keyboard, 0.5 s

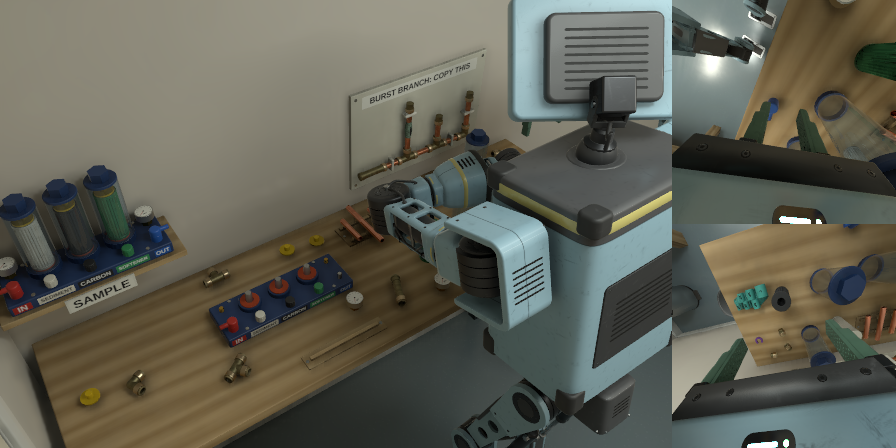R 532 918 1413, -1 100 0, -84 -1 -53, 110. L 390 1079 1161, -1 100 0, -72 -1 69, 37. Base. Camera 1190, -1 67 75, 100 2 0

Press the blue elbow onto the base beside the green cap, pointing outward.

L> d35 f44 w11 e4
